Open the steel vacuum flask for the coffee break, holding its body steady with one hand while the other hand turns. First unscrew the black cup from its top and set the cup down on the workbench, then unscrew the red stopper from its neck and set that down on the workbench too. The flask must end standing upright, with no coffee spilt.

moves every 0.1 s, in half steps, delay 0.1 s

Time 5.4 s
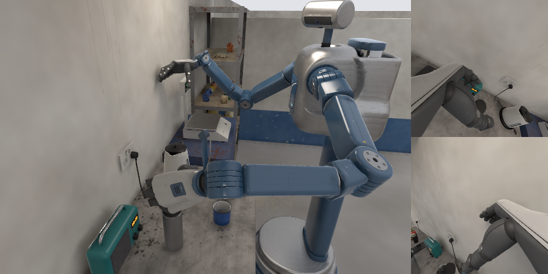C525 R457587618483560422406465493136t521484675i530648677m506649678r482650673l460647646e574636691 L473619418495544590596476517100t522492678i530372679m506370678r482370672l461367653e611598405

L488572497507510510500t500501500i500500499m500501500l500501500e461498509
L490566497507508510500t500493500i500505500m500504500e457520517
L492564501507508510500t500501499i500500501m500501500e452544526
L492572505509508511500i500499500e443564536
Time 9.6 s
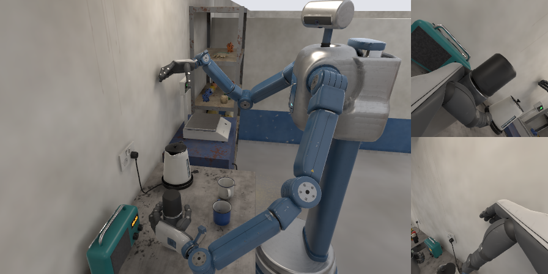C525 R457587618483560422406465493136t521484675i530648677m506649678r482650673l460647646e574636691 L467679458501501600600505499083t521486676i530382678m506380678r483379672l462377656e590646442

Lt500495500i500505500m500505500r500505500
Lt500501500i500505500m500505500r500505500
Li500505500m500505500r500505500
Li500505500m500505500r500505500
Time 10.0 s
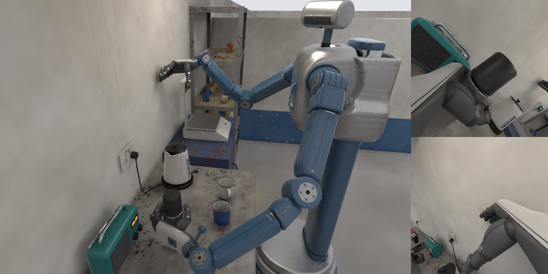C525 R457587618483560422406465493136t521484675i530648677m506649678r482650673l460647646e574636691 L467679458501501600600504499076t521485676i530389678m506387678r483386672l462374655e590646442

Li500505500m500505500r500505500
L500496502i500505500m500505500r500505500
Li500505500m500505500r500505500
Li500505500m500505500r500505500
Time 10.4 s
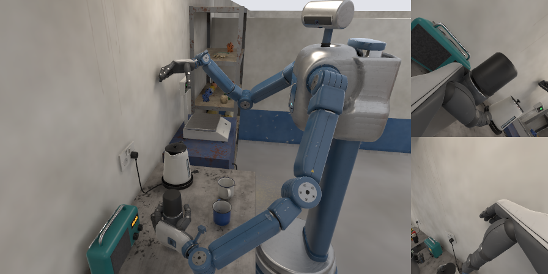C525 R457587618483560422406465493136t521484675i530648677m506649678r482650673l460647646e574636691 L466679458501501600600504499070t521486676i530395678m506393678r483392673l462374655e590646442

Li500505500m500505500r500505500
Li500505500m500505500r500505500
Li500505500m500505500r500505500
Li500505500m500505500r499505500
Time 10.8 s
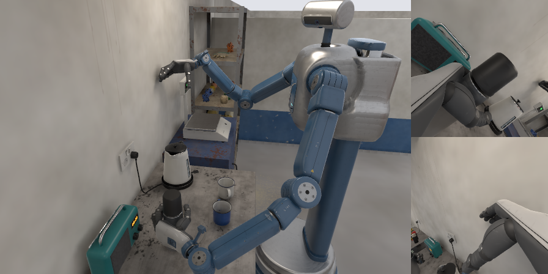C525 R457587618483560422406465493136t521484675i530648677m506649678r482650673l460647646e574636691 L466679458500501600600504499064t521486676i530402678m506400678r483399673l462374655e590646442

Li500505500m500505500r499505500
Rr500499500 Li500505500m500505500r500505500
Ri502500500m501500500r500474501l500492504 Li500505500m499505500r500505500
Ri503500500m502500500r501432485l504456509 Li500505500m499505500r500505500
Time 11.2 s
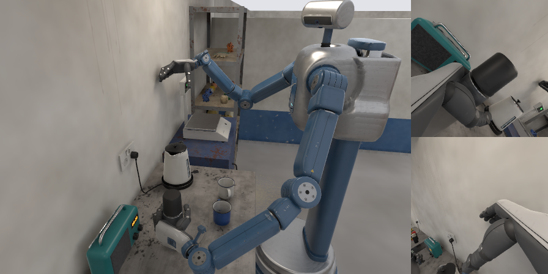C525 R457587618483560422406465493136t521485675i531648677m506649678r482631674l460641649e574636691 L466679458500501600600504499057t521486676i530408678m506406678r482405673l461374655e590646442

Ri503500500m503500500r503414443l509417484 Li500505500m500505500r500505500
Rr503443429l509422443 Li500505500m500506500r500505500
Rr502479448l506461437 Li500505500m500506500r500505500
Rr501498481l501494463 Li500505500m500506500r500505500
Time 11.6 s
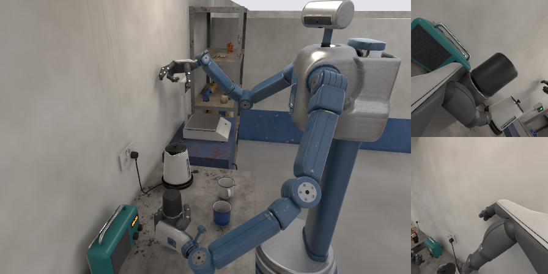C525 R457586618483560422406465494136t521484675i533648677m509649678r485557604l470553600e574636691 L466679458500501600600504499051t521486676i530414678m505413678r482410673l461374655e590646442

Rl500501489 Li500505500m500506500r500505500
Rr500500497l501500497 Li500505500m500506500r500505500
R504498500t500501500i500499500m500499500r500501494l500501495 Li501500500m500506500r500505500
R509498483504500496500m500498500 Li500499500m500506500r500505500
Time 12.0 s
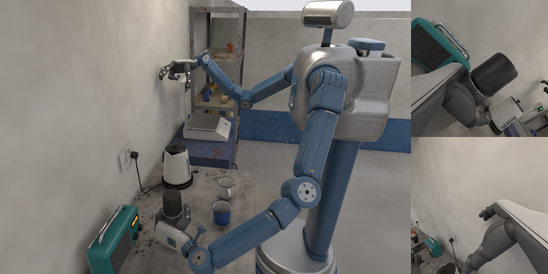C525 R457587618483560422406466493136t521485675i533647677m509649678r486557596l470555586e574636691 L466679458501501600600504499045t521486676i530417678m506421678r483417673l461374655e589646442

R515500463507502491500i500497501m500499500 Lm500506500r500505500
R522502440511504487500t500503501m500496500 Lt501475498i499511496m500504497r500507500
R525506426513504485500t500506501i500496501m500499500 Lt503454491i499522491m501508494l500499500
R526506418517504483500i500496500m500496500 Lt505440481i498530486m501511492l500501500
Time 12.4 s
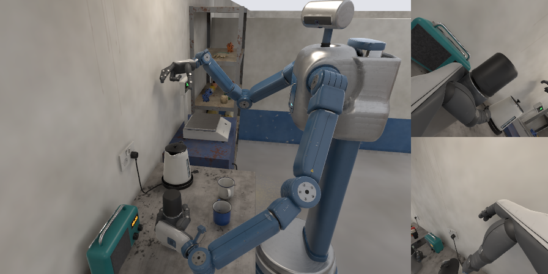C525 R461588605488567427403475493133t521490676i533643678m509646678r486557594l469556585e571634688 L466679458501501600600504499012t523461673i530425675m506430674r483425673l461374655e589646442

R528508418519506481500t500506501i500498500l501500499 Lt503458486i498526488m501509495
R530510418519506481500t500523503i500490502m500487500r500501497l501500497 Lt502468490i497523490m500504498l501502501
R530514418519506483500t500503500i501498500m500498500r500500499l501500500 Li496519492l501502501
R530514420521508484500t500500499i501498499m500498500r500500501l500500501e457460461
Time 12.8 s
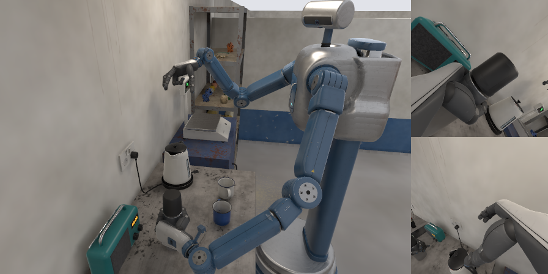C525 R466591591493576436401488495111t521505679i533636679m509637678r486557592l470556583e563628681 L466678458500501600600503500003t522456671i529426674m506437670r483425673l461376656e590646442

R530516420523510484500t500495498i500500499m500498500e454440479 L504496502
R530518422523512484500t500502499i500497499m500495500e454422497 L507476508500502502500i504522492l500499500
R531520428523514486500t500504500i500495500m500495500e452410502 L511452519500506500500
R531522434521516486500t500504500i500495500m500495500e456410497 L524448548500516502500
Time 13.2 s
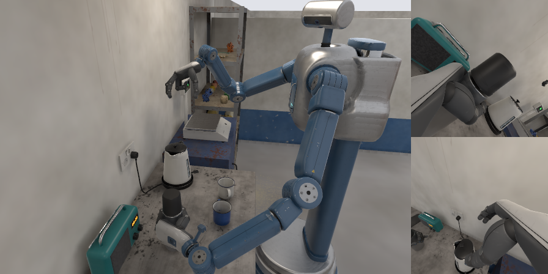C525 R472598573498587451400500505111t522502677i534633678m509634678r486557594l470556585e554615679 L467674460503500600600504497002t521454670i524425674m506437670r483425673l460376656e592647441

R534522439521516488500t500505500i500494500m500495500e458420477 L538460581498526502500
R532524445521518490500i500495500m500495500e459422467 L550480605498532500500t503471492i504523491l500498499
R530528448519518491500t500505500i500495500m500495500e461420463 L550488609496536500500
R529528454519520491500t500505500i500495500m500495500e465422462 L550494607496536500500
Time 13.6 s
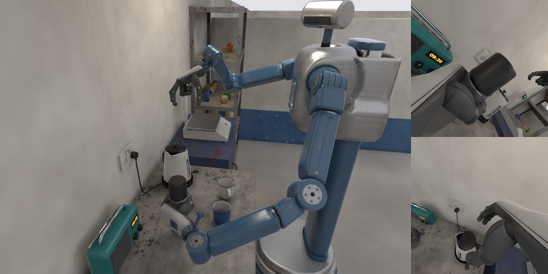C525 R478604562498593463402506519098t522507677i534626678m509627678r486557594l470556585e547599675 L478671480526500597597504475003t521455671i524425674m506437670r483425673l460377656e595648441

R527530456518522493500t500505500i500495500m500495500e468428452 L548494607496536502500
R529530460518522495500t500504500i500495500m500495500e472436448 L550494607496538502500t502471491l499496499
R529530462518522495500t500503500i500496500m500495500e473436440 L550492609496538502500
R530530468518524495500t500511500i500494500m500495499r500500498l500500498e477442439 L550492609496538502500
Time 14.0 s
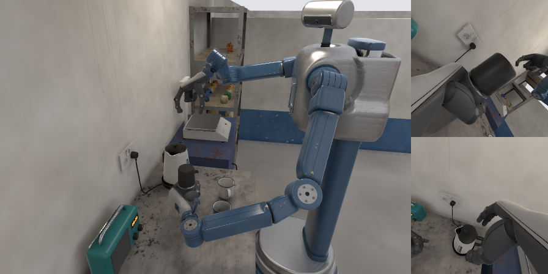C525 R483611554497597475407506536087t522513677i534620678m509621678r486557594l470556585e541585666 L489671501549499587587505451002t520454670i524425674m506436670r483425673l459373655e592650445

R530530470516526495500t499500500i500499500m500499500r500500499l501500500e481446435 L550492611496538502500
R532530470516526495500t500499500m501500500e483446431 L550492611496540502500
R532530472514524495500r500500501e487450429 L550492611496540502500e455506537
R532532472514524495500t500499500e491456426 L550494613496540504500t503473492l499500500e451508544
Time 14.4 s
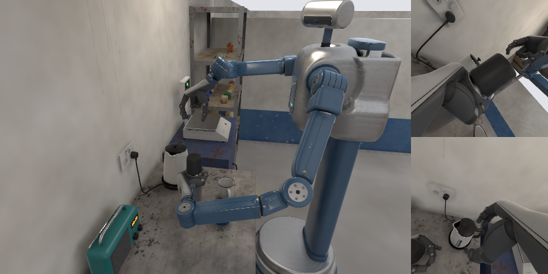C525 R489618549497599486415505553085t521514677i534620678m509620678r486557594l470556585e538575654 L500671522571498570570504429002t519454670i524425674m506436670r483425673l459372655e587654452

R532530474514526495500e493458426 L548490611496540504500e450502550
R536532473514526495500e496464422 L548494611496538504500e448510556
R536532475512526495500e498468422 L546494605496536504500e450508558
R536532475512526495500e500474424 L539502587496530504500
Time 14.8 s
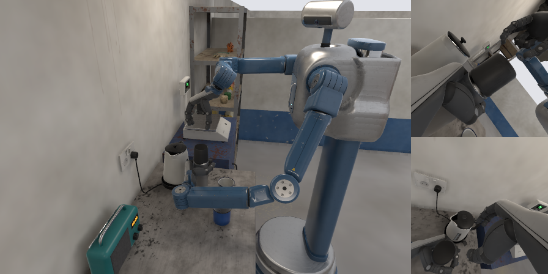C525 R494624544498600494425503566085t521514677i534620678m509620678r486557594l470556585e537567640 L509671540586499552552505415002t519454670i524425674m506436670r483425673l459373655e579656462

R534534477510524495500e503478428 L529510566496524504500l499499499
R527540482508518495500e504478442 L515520537e470504534
R517544489506512498500e505480456 L507524516496504506500
R510540495e502496476 L502524502t502473493l498497499
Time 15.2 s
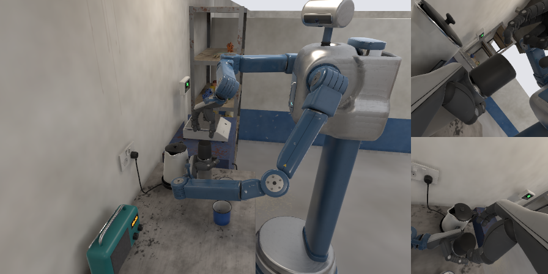C525 R499635541499600500436499577085t521514677i534620678m509620678r486557594l470556585e537562629 L513677548591499542542504409002t520454670i524425674m506436670r483425673l458375656e575657469

R504524500 L502514500e487496511
R504512504 L502508502e488498507
R506508506
Re500496496
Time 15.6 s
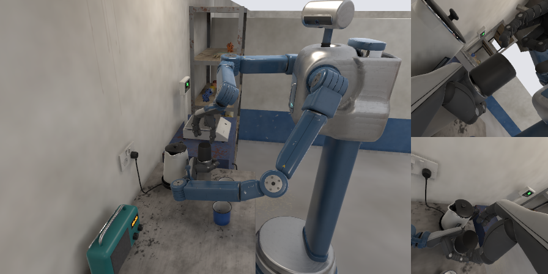C525 R500637541500600500436500577085t521514677i534620678m509620678r486557594l470556585e537564628 L513678548591501542542504409003t520455671i524425674m506436670r483425673l457374655e574657470

R502498500 Le493500509
Re500500494 Lt500473492i504524490l499496499
L506504502e496512502
Re500492496 Lt505468489i503522492l504502500e496506504
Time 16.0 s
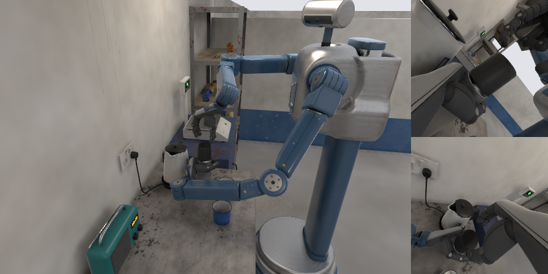C525 R499637540500600500436500577085t521514677i534620678m509620678r486557594l470556585e537563628 L513678548591502542542504409002t520454671i525426673m506436670r483425673l457371654e574655470

Lt507468489i503521492l505506502
hold
Lt504471491i504523491l501503501
hold
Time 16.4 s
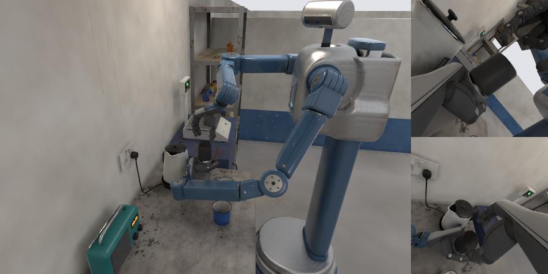C525 R499637540500600500436500577085t521514677i534620678m509620678r486557594l470556585e538563628 L513678548591503542542504409001t523453670i526425674m506436670r483425673l461376656e574657470

Ll501500500
R506496504
hold
R506496504 L506500502
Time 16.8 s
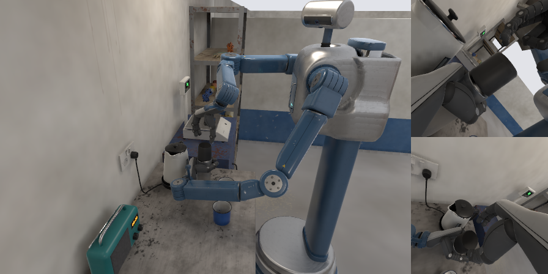C525 R500637541500600500436500577085t521514677i534620678m509620678r486557594l470556585e537563628 L513679548591503542542504409001t523453670i528425674m506436670r483425673l461374655e574657470

hold
hold
R502500502i500499500m499499500
R504518498 Lt501471490i500523490l502501500
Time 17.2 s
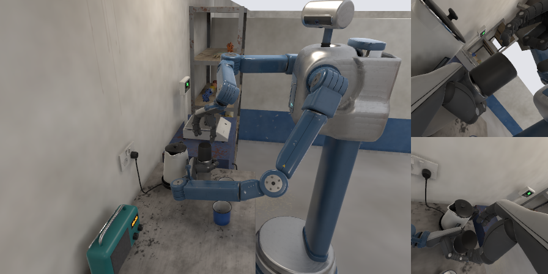C525 R500637541500600500436500577085t521514677i534619678m509620678r486557594l470556585e537563628 L513678548591502542542504409001t523453670i528425674m506436670r483425673l461374655e574657470

R506540494m499500500
R505554492t500501500m500499500
R502554496t500501500m501500500
R502556500i500499500m500499500e503550492 Lt501472491l502501500
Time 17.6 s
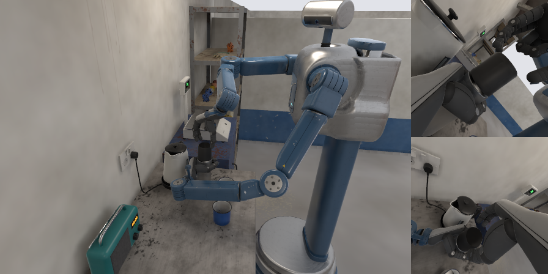C525 R500648539500600500436500577084t521514677i534619678m509619678r486557594l470556585e538569626 L513678548591502542542504409000t523453670i529426673m506436670r483426673l462374655e574657470

R502552502t500501500i500498500m500498500e504562496 Le492500507
R502544502t500505500i500495500m500495500
R502534502t500508500i500492500m500492500
R502514502t500510500i500490500m500490500 Ll503501500
